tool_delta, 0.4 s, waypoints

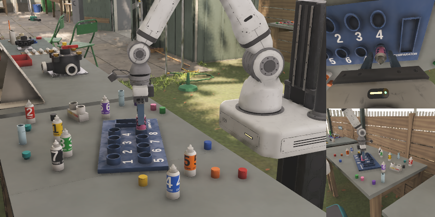R -78 472 1304, 1 100 0, -10 0 99, 44. Base. Camera 1383, 0 32 95, 100 1 0

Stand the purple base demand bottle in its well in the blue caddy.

R504509442500500500508 B500500500
